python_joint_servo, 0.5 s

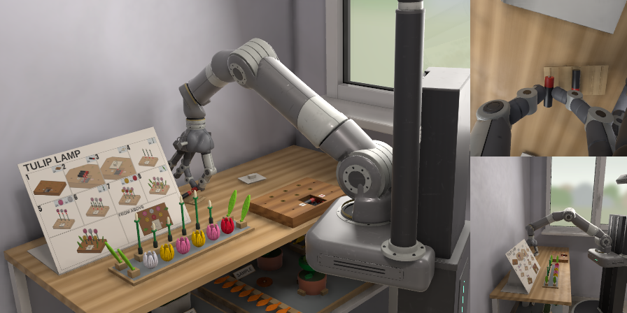R joints 8 50 -27 73 5 80 -52, 672 -235 862, -1 12 -99, 98 -17 -3, 7, tips 0 -16 176, 30 113 166, 0 15 178, -30 113 167. Torso joints 676. Base. Camera -342 1381 1608, 45 -83 -33, -89 -46 -6
arm.servo_j([0.136, 0.867, -0.466, 1.270, 0.093, 1.390, -0.900])
arm.gripper.move(0.007)
arm.move_thumb(0.000, -0.016, 0.176)
arm.move_index(0.030, 0.113, 0.166)
arm.move_middle(0.000, 0.015, 0.178)
arm.move_ring(-0.030, 0.113, 0.167)
torso.move(0.676)
base.move(0.000, 0.000, 0.000)

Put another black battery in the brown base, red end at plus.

arm.servo_j([0.116, 0.830, -0.493, 1.343, 0.128, 1.345, -0.816])
arm.gripper.move(0.000)
arm.move_thumb(0.000, -0.012, 0.174)
arm.move_index(0.030, 0.114, 0.165)
arm.move_middle(0.000, 0.008, 0.175)
arm.move_ring(-0.030, 0.118, 0.162)
